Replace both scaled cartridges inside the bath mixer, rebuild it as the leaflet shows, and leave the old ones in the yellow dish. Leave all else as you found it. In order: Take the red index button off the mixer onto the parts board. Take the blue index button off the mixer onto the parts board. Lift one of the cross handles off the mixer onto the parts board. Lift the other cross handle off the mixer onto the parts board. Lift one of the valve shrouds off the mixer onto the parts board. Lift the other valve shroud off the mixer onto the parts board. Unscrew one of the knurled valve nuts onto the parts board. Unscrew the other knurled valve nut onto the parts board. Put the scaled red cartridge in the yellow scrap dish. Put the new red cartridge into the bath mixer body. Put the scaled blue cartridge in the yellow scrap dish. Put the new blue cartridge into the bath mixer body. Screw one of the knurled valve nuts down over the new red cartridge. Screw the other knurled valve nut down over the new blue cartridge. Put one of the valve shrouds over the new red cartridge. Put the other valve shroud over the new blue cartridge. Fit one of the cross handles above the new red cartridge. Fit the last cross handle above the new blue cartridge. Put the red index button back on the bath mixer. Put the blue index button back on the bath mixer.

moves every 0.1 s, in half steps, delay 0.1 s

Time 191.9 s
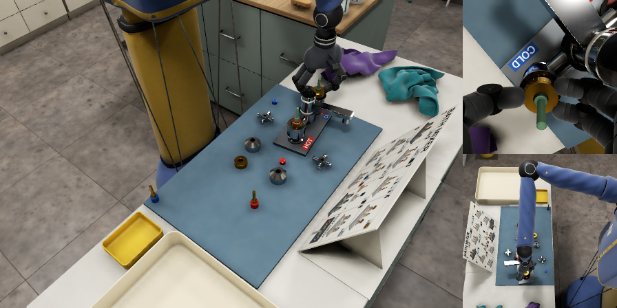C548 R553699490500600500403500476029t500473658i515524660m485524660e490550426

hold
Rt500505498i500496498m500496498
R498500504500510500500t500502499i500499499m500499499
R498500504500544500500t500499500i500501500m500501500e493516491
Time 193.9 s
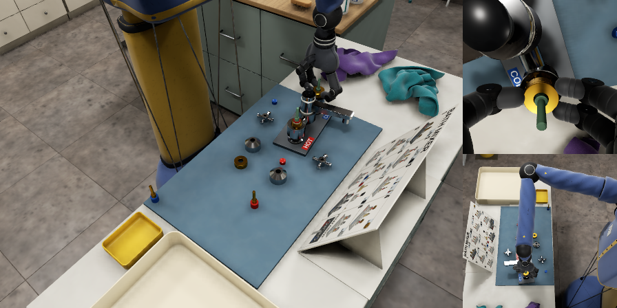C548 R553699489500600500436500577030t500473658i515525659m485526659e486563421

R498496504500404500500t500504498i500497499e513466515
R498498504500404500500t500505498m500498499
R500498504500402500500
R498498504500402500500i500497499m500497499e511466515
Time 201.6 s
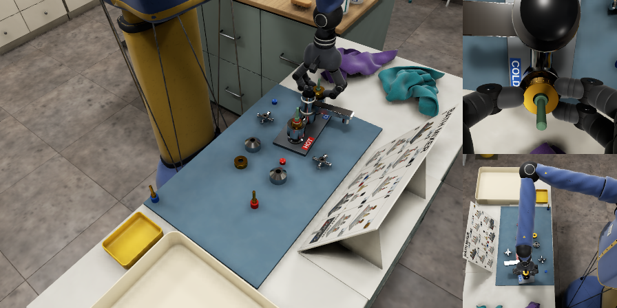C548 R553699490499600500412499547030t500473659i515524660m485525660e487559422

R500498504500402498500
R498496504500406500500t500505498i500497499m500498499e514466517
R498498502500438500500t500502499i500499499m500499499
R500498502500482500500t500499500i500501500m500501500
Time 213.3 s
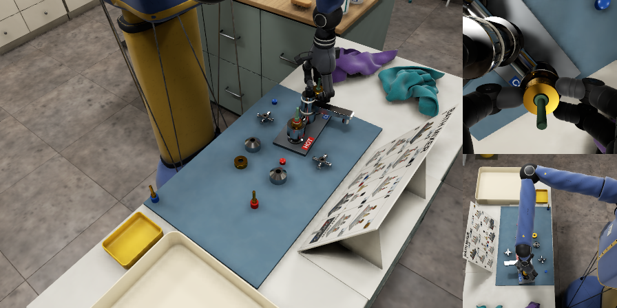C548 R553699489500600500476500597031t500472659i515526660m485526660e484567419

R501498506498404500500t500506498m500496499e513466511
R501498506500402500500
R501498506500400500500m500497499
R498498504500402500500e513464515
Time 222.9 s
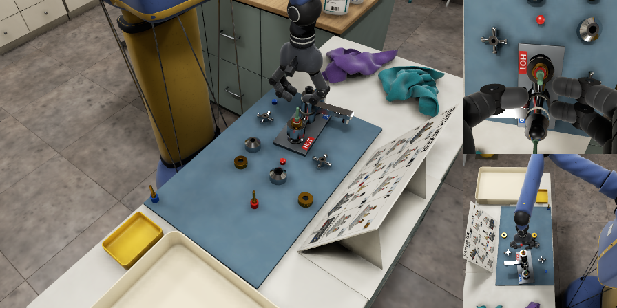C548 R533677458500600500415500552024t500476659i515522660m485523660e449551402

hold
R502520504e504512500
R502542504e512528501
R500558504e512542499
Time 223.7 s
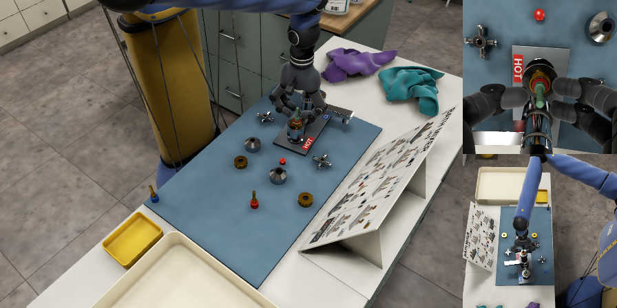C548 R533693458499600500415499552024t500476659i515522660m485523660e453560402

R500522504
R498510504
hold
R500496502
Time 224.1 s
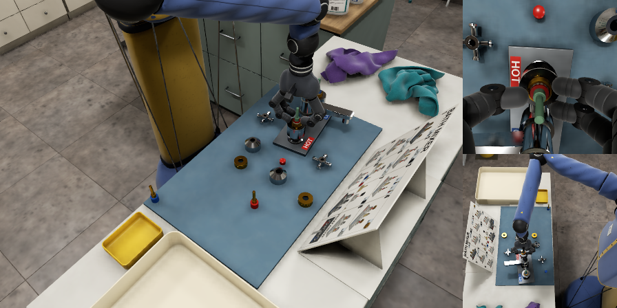C548 R533697458500600500415500553024t500476659i515522660m485523660e453564402

Rt500504500i500496500m500496500
Rt500505500i500495500m500495500
Rt500505500i500495500m500495500
Rt500504500i500495500m500495500
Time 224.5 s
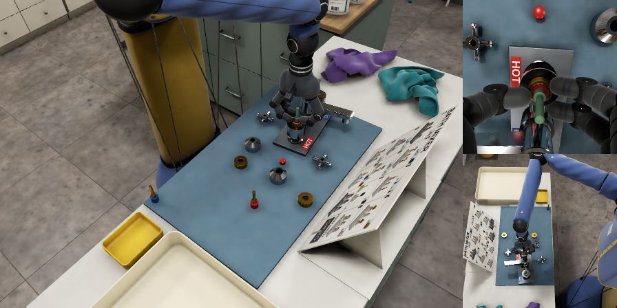C548 R533697458500600500415500553015t500480659i515518660m485518660e453564402

Rt500503500i500495500m500495500
Rt500499500i500495500m500495500
Rt500498500i500495500m500495500
Ri500500499m500495500
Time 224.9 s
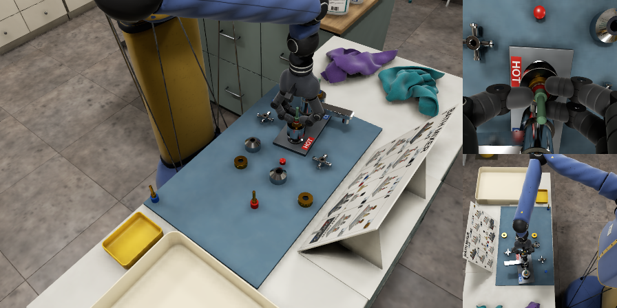C548 R533697458500600500415500553010t500481659i515513661m485513660e453564402

Rm500498500
Rt500503499i500499499m500499499
Rt500504498i500497499m500499498
Rt500503499
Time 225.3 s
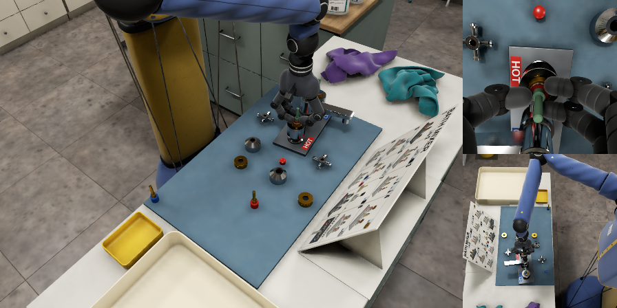C548 R533697458500600500415500553010t500480659i515514660m485511660e453564402

Rt500503499
R500494504t500504499i500496499m500498499
R498470502500504500500t500504498
R494446499500508500500i500496498
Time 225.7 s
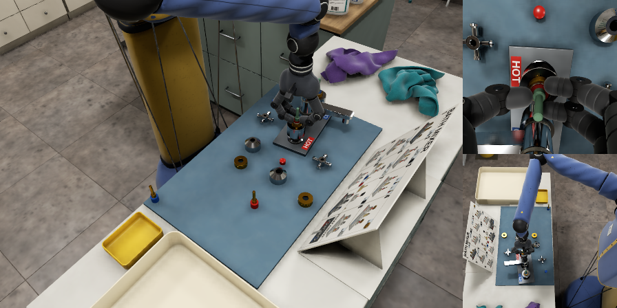C548 R533696458500600500415500553009t500481659i515514660m485512660e453564402

R470450481500518500500
R444468459500530500500e424484477
R424492445500534500500t500504497i500495497e405496473
R418506439500536500500t500505497m500497499e397510474
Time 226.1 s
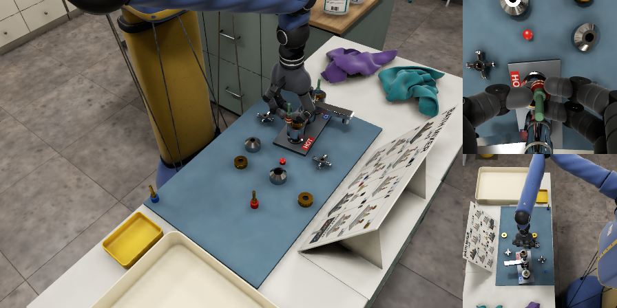C548 R525688451500600500425500566009t500481659i515514661m485512660e443559399

R418512439500536502500e397516478
R418514441500536502500e396516482
R418514441500536502500e394516486
R416512440498536502500e395514490
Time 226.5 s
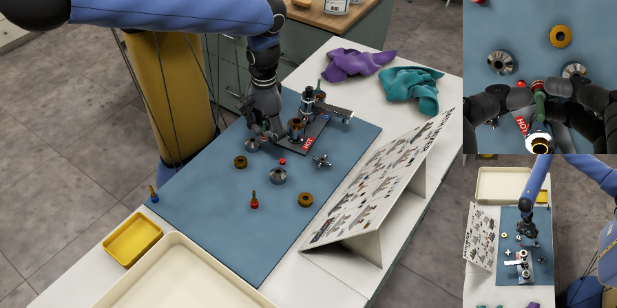C548 R507691437500600501446500584009t500481659i515514660m485512660e421561394

R416512440498536500500t500504498m500498499e397510496
R418512439498536500500
R416514440500536502500
R416514440500536502500
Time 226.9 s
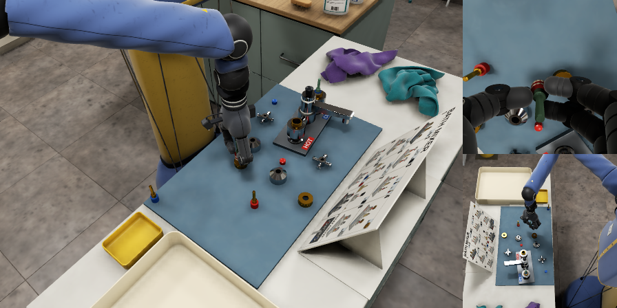C548 R489694423500600500471500596009t500481659i515514660m485512660e398563392

R418512439498536500500m500499499e399510512
R418512439498536500500e401512515
R416510440498536500500e403512519
R416512440498536500500e410512521
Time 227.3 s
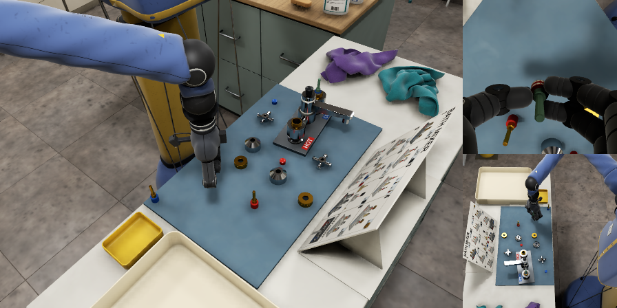C548 R471698408500600500498500600009t500481659i515514660m485512660e376566394

R416512440500536500500e414512524
R416512440500536502500e420512524
R416514440498534502500i500494496m500498499e422516527
R418508437498534500500t500505497e430506527
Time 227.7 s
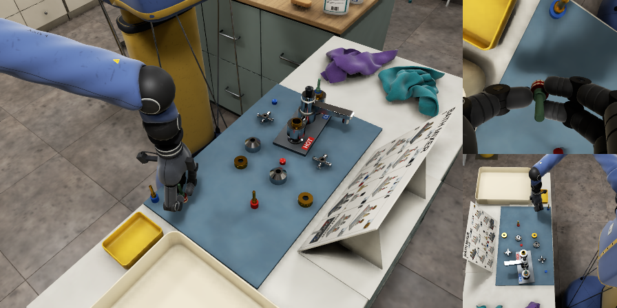C548 R453701394500600501525499597009t500481659i515514660m485512660e357569399

R416514442498536500500
R420508439498536500500
R425514447498532502500
R435508454498528500500
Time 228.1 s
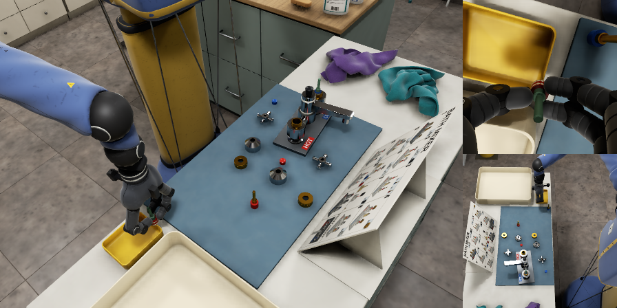C548 R435705380500600501550500587009t500481659i515513660m485512660e342570405

R453504466498522500500
R468502477498514500500
R485500489500508500500
hold
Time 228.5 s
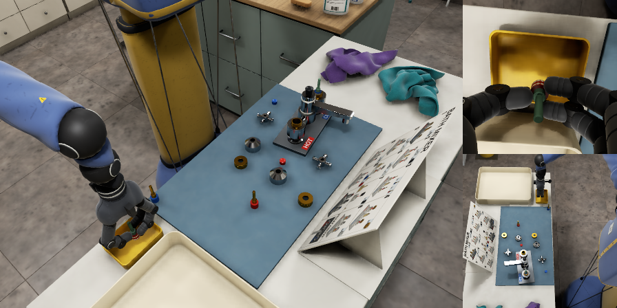C548 R425706372500600500562500579009t500481659i515513660m485512660e335572408

R500496502498500502500
hold
hold
hold
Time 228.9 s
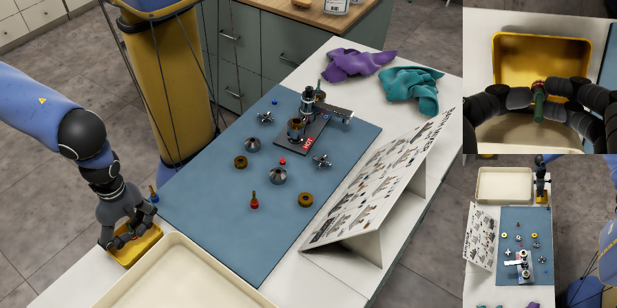C548 R425706372499600500562500578009t500481659i515513660m485512660e335572408

hold
R500494504
hold
R500496504500500498500
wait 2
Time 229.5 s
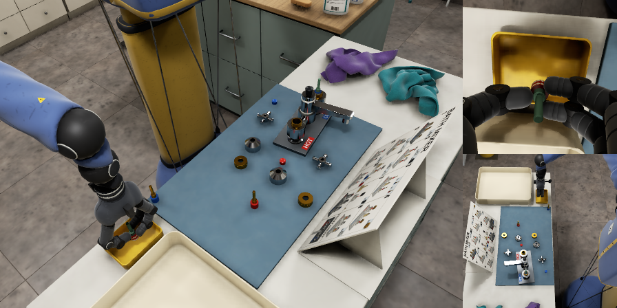C548 R425706372500600500562500578009t500481659i515513660m485512660e334572409

Ri500493496m500499500
R502498502
R504502500500502500500
R504504500
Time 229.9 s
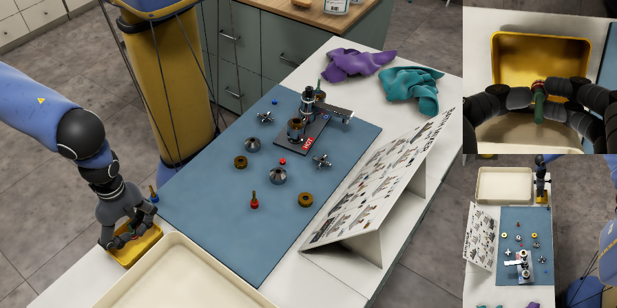C548 R426707372500600500562500578009t500481659i515513660m485512661e334572409

R502506500500502502500
R500508502
R500508504
R500506504
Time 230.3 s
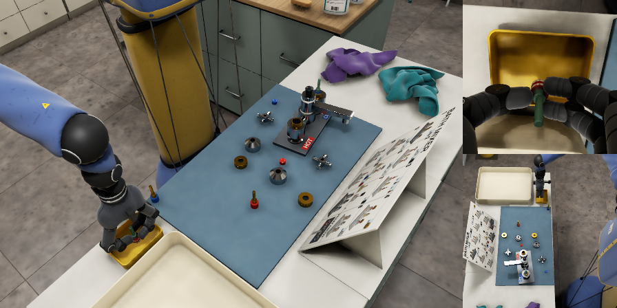C548 R426709371499600500563500577009t500481659i515513659m485512661e336573408

R500506504
R500508502
R500508502
R500508504
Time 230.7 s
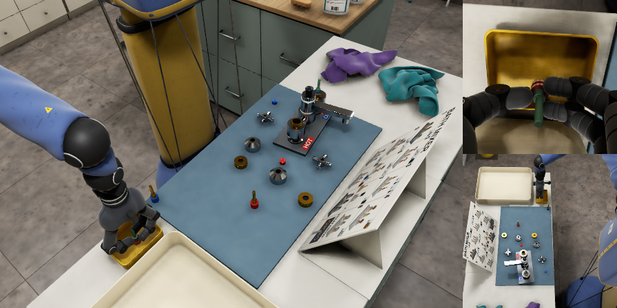C548 R426711371499600500563500577009t500481659i515513659m485512661e337574407

R500508504
R500506502
R500506502
R500508502
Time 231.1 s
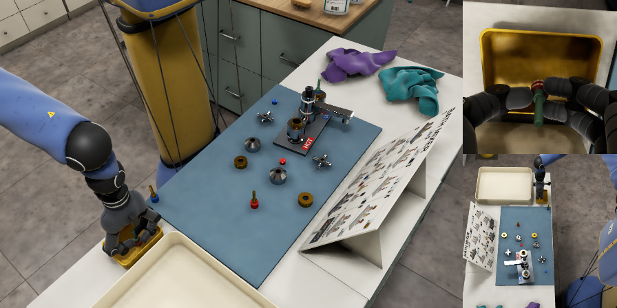C548 R426714371499600500563500577009t500481659i515513659m485512661e338575407

R500506502
R500502504
R500502504
R500502504
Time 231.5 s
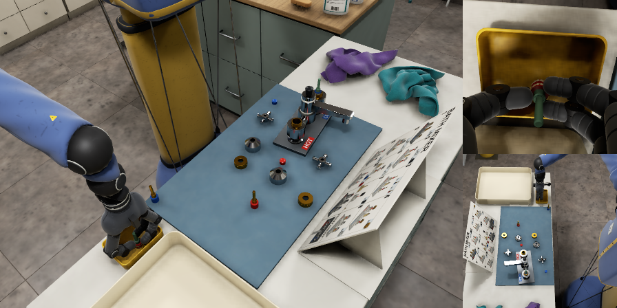C548 R426716371499600500563500577009t500481659i515513659m485512661e338575407

R500496502
hold
hold
hold
hold
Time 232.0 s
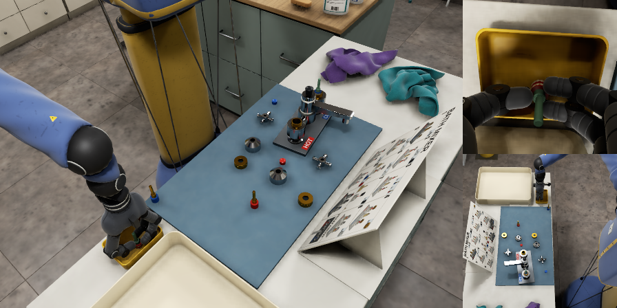C548 R426716371500600500563500577009t500481659i515513659m485512661e338575407

hold
Ri500495497m500497498
Rt500502499i500498499m500499499
Rt500499500i500501500m500501500
Rt500498500i500502500m500502500
Rt500497500i500503500m500503500
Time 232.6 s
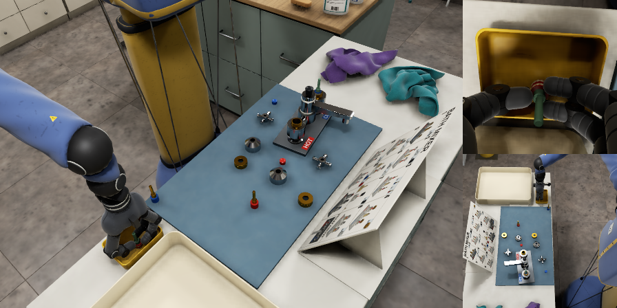C548 R426716371500600500563500577011t500480659i515513659m485513661e338575407

Rt500495500i500506500m500507500
Ri500508501m500509500
Rt500498500
hold
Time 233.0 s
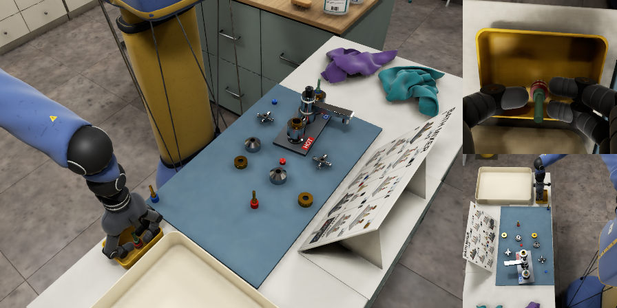C548 R426716371500600500563500577023t500476659i515521660m485521661e338575407

Ri500502500m500501499
Rt500501500i500500499m500499499
R500480504500494500500t500497500i500504500m500503500
R502454504500486500500t500497500m500503500
R507438505500476500500m500503500
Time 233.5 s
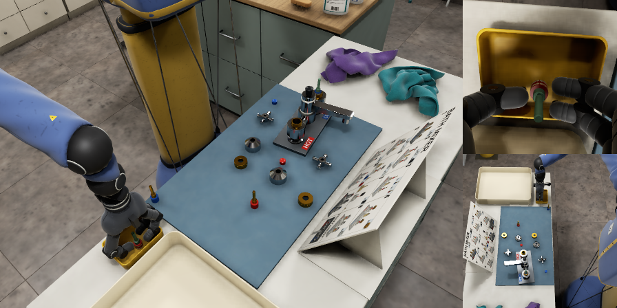C548 R426715371500600500562500579024t500476659i515522660m485522660e338575407

R515436509500468500500
R533448513500464500500
R552470517500464500500
R562486520500464500500
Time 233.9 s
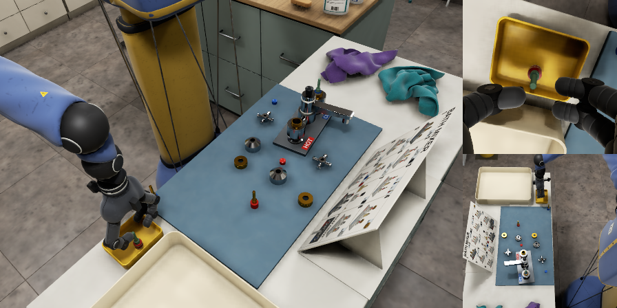C548 R429702373500600500543500590030t500473659i515526660m485525660e336572408

R564492522500464500500
R565492524500464500500
R563492524500464500500
R563490524500462500500
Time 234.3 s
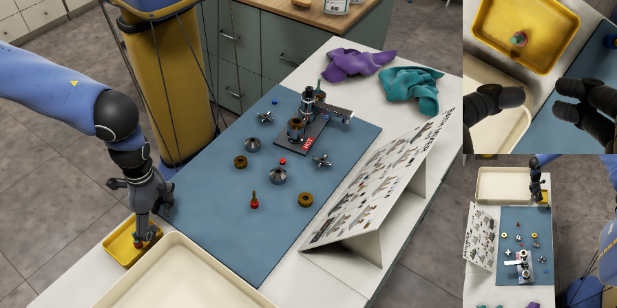C548 R443700377500600500517500599030t500473659i515526660m485525660e346571403

R565490524500462500500
R564492522500464500500
R564492522500464500500e562478480
R565492524500464500500
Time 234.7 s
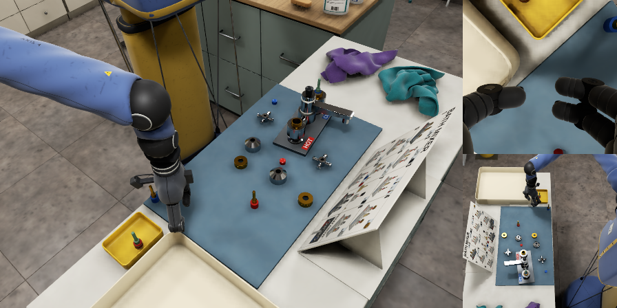C548 R457699382500600500488500599030t500473659i515526660m485525660e358571399

R567490524500464500500
R563492524500464500500
R562492522500462500500
R563492524500464500500
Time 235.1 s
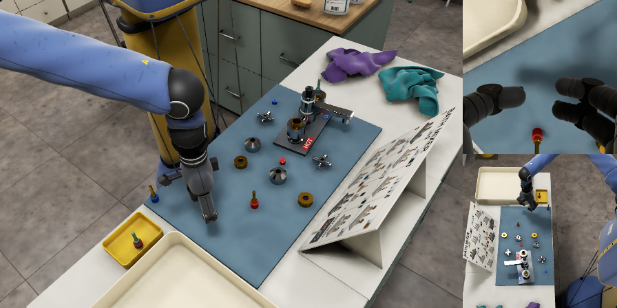C548 R471698387500600500461500592030t500473659i515526660m485525660e372567395

R565492524500464498500e561494490
R564492522500464498500e564492492
R564492522500464500500e562496492
R563494524500464500500e562498494
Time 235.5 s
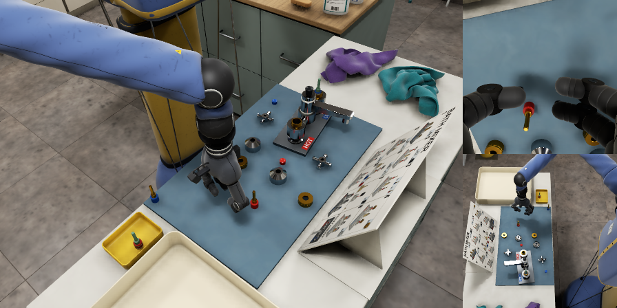C548 R485697392500600500437500578030t500473659i515526660m485525660e386565393

R565490524500464498500e562492496
R556492521500468498500
R546492516500474500500
R527494511500484500500
